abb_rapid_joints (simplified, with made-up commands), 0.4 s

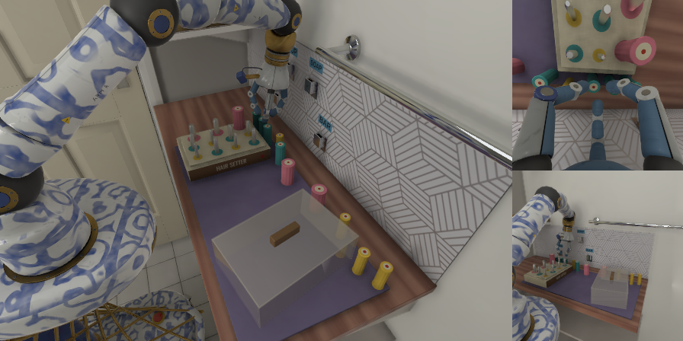R joints -27 51 15 58 -4 79 -43, 511 348 111, -18 4 -98, 15 99 1, 29, tips 0 -23 145, 20 12 145, -19 11 145. Torso joints 528. Base. Camera 430 -358 523, 5 75 -66, 99 -10 -3
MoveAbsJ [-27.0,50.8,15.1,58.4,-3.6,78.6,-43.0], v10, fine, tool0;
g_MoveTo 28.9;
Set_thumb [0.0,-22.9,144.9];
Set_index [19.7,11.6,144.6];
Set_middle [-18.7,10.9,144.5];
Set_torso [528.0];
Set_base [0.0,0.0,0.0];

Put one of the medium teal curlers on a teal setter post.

MoveAbsJ [-26.1,53.1,15.4,56.2,-3.3,79.5,-44.8], v40, fine, tool0;
g_MoveTo 36.6;
Set_thumb [0.0,-26.2,146.7];
Set_index [22.9,13.1,146.5];
Set_middle [-22.8,13.4,146.3];
Set_base [0.0,0.1,0.0];
